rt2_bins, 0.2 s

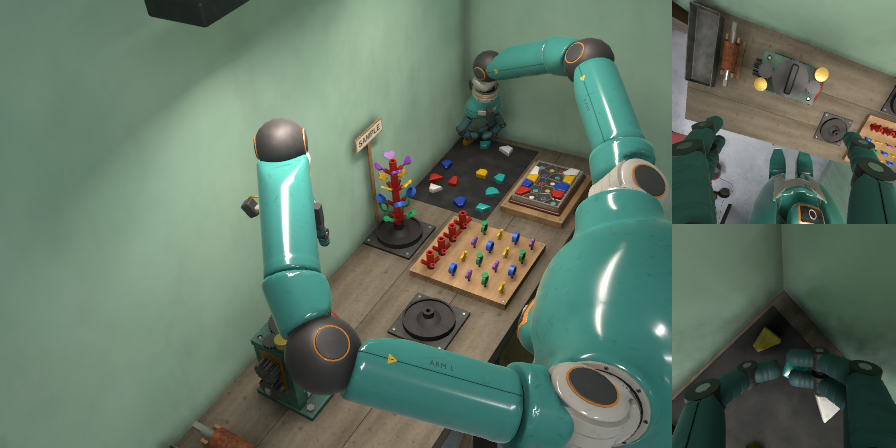R 403 -749 25, 14 -20 -97, -82 -58 0, 6, tips 0 -12 129, 12 10 130, -12 11 130. L 501 79 308, 0 0 -100, 0 -100 0, 126, tips 0 75 145, 12 -74 147, -12 -74 147. Base. Camera 78 821 1080, 34 -70 -63, -93 -34 -13

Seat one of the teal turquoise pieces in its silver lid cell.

0 128 127 128 128 128 128 243 128 128 128 128 128 128 128 128 128 128 128 128 128 128 128 0 128 128 128 128 128 128 128 128 128 128 128 128
